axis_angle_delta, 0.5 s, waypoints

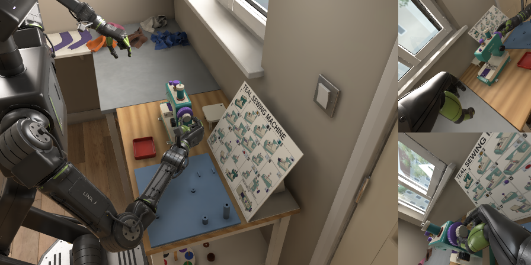R 501 76 170, 0 100 1, 99 0 -12, 14, tips 14 25 124, 15 65 125, 7 44 65, -10 41 58, -21 40 52. L 330 494 256, 16 -7 -99, -89 42 -17, 29, tips 15 -16 124, 15 -77 125, 6 -43 74, -10 -40 66, -21 -39 60. Base. Camera 259 -878 930, 22 73 -64, 95 -30 -1

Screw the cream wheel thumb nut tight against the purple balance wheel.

right position: 0.0 0.0 -0.1; rotation: -0.01 1.00 0.00 49.5; gripper: 0.0; thumb: 0.3 1.5 -0.3; index: 0.2 -1.4 -0.4; middle: 0.0 0.1 -0.1; ring: -0.1 0.2 -0.2; little: 0.0 0.2 -0.2
left position: 0.0 0.1 0.0; thumb: 0.0 0.1 0.0; index: 0.0 0.0 0.0; middle: 0.0 0.0 0.0; little: 0.0 0.0 0.0
base: 0.0 0.0 0.0
